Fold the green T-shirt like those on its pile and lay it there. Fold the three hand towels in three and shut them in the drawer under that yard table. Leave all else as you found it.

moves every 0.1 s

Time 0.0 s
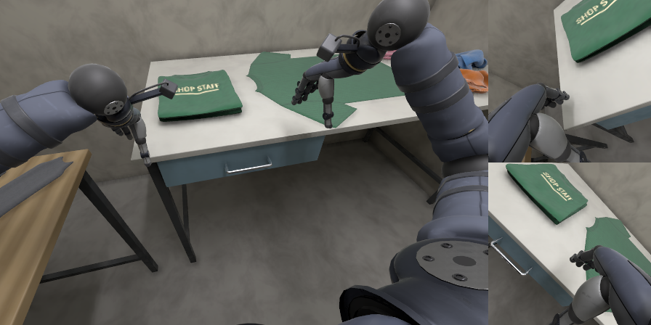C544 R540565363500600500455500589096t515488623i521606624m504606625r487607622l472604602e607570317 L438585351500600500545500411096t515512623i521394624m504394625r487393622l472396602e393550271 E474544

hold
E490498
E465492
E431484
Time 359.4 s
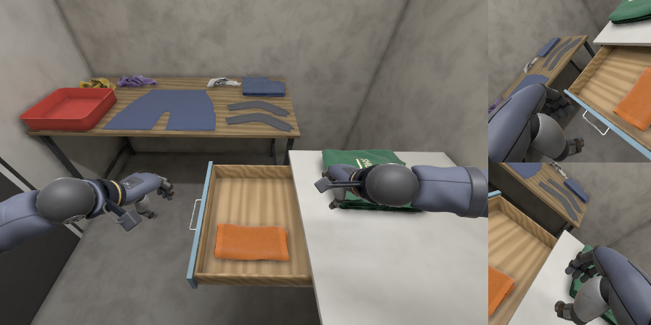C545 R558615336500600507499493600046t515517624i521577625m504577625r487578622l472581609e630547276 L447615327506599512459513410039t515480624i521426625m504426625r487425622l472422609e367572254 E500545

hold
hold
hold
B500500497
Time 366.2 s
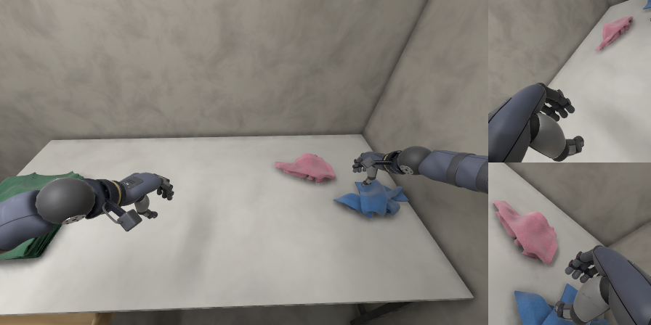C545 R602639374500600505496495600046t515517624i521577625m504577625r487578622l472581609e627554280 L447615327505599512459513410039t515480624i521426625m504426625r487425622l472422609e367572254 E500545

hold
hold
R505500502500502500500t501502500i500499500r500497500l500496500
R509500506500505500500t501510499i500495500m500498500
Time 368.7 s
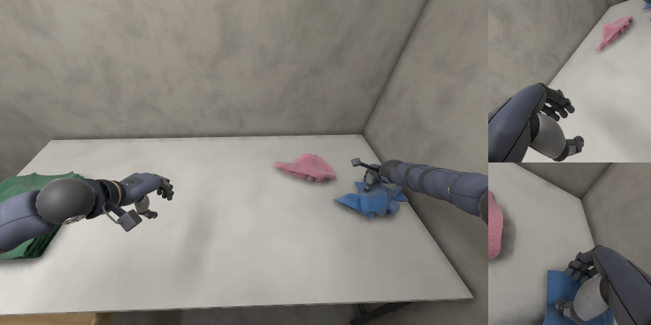C545 R622665386501600503546497589040t515519624i521575625m504574625r487575622l472577609e610572296 L447615327506599512459513410039t515480624i521426625m504426625r487425622l472422609e367572254 E500545

R500505500501501499500
R499509500
R499512500
R500512500
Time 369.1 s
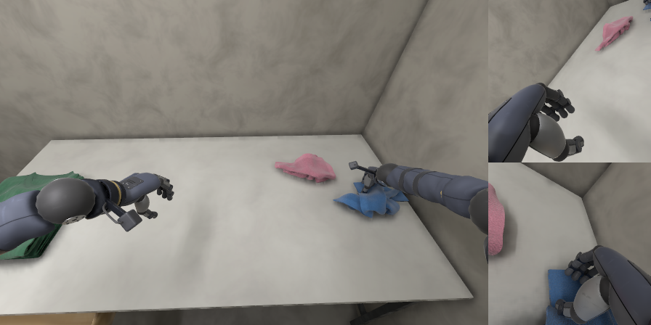C545 R622669386502600504547496588041t515519624i521575625m504574625r487575622l472577609e609575297 L447615327506599512459513410039t515480624i521426625m504426625r487425622l472422609e367572254 E500545

R500509500
R500507499
R501506500
Rt501500501
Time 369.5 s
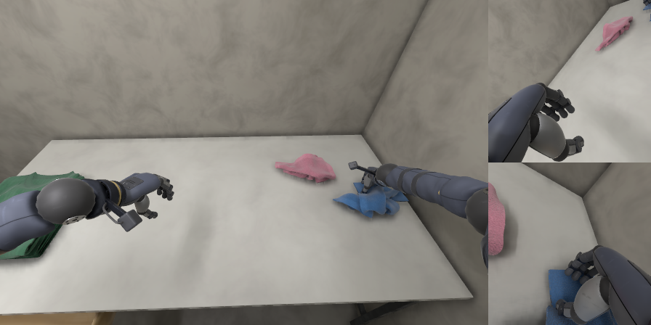C545 R622669386502600504547496588040t514519624i521575625m504574625r487575622l472577609e608576298 L447615327506599512459514410039t515480624i521426625m504426625r487425622l472422609e367572254 E500545

R501505500
Rt502501501
R501505500
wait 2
Rt501505500i500496500m500496500r500496500l501495500
Rt500506499r500495500
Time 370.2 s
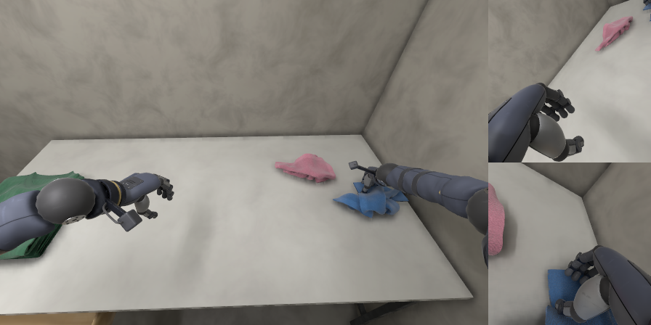C545 R622669386502600503547496588038t515520625i521573625m504572625r487573622l472574609e608576298 L447615327506599512459514410039t515480624i521426625m504426625r487425622l472422609e367572255 E500545

R500505500i500495500m500495500r500495500l500495500
Rt500506500i500496500m500495500r500495500l500495500
R501504500i500496500m500495500r500495500l500495500
Ri500495500m500495500r500495500l500495500
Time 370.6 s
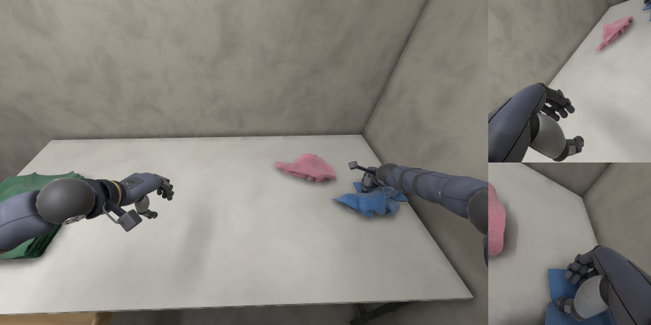C545 R622669386502600504547496588027t514524625i521567625m504566625r487566622l472568609e609575298 L447615327506599512459514410039t515480624i521426625m504426625r487425622l472422609e367572254 E500545

R501505500t501505500i500495500m500495500r500495500l500495500
Rt500506499i500495500m500495500r500495500l500495500
Rt500507499i500495500m500495500r500495500l500495500
Ri500495500m500495500r500495500l500495500
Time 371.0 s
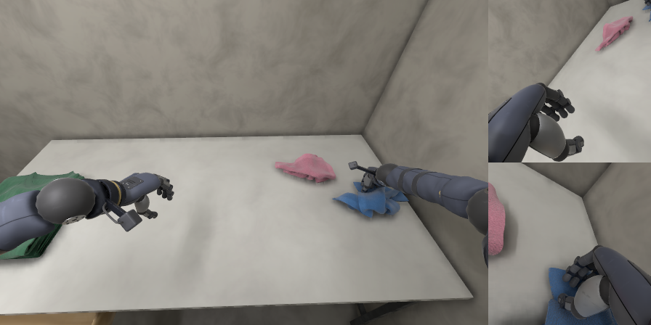C545 R622669386502600504547496588016t514529624i521561625m504560625r487560622l472562609e609576298 L447615327506599512459514410039t515480624i521426625m504426625r487425622l472422609e367572254 E500545

R501504500t501504500i500495500m500495500r500495500l500495500
R501504500t501504500i500495500m500495500r500495500l500495500
Ri500495500m500495500r500495500l500495500
Rt500504500i500494500m500495500r500494500l500495500
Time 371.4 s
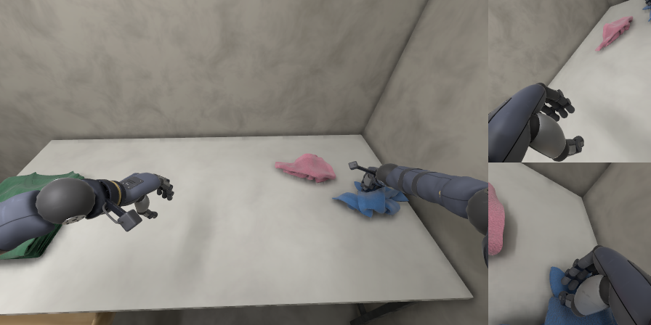C545 R622669386502600504547496588007t515532624i521556626m504554625r487554622l472555609e608576298 L447615327506599512459514410039t515480624i521426625m504426625r487425622l472422609e367572254 E500545

R500505500t500505500i500494500m500495500r500494500l501495500
Rt500505500i500494499m500495500r500494500l501494500
Rt501505500i500493498m500495500
Rt501506500
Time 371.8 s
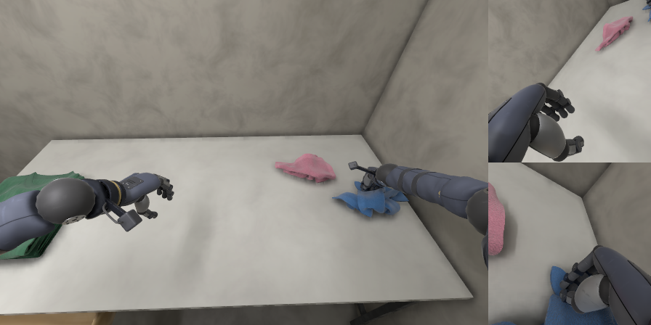C545 R622669386502600504547496588000t514536625i521548625m504548626r487548622l473549609e608576298 L447615327506599512459514410039t515480624i521426625m504426625r487425622l472422609e367572255 E500545

Rt501506500
Rt501507500
Rt501508499
Rt501509499
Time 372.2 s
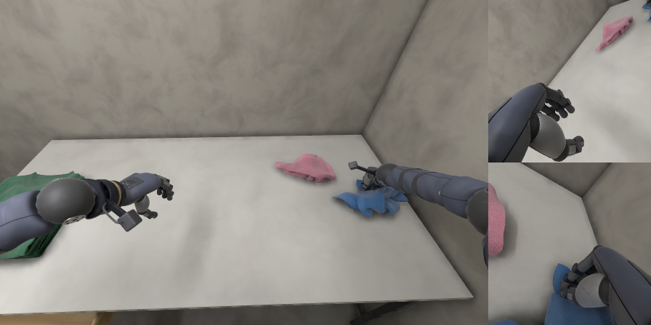C545 R622669387502600504547496588000t514539626i521549625m504548626r487547622l473549609e609576298 L447615327506599512459514410039t515480624i521426625m504426625r487425622l472422609e367572255 E500545

Rt501509497m500498499
Rt503520492i499491496m500494497
Rt504530485i498485493m501491495
Rt505532484i497483492m501491495
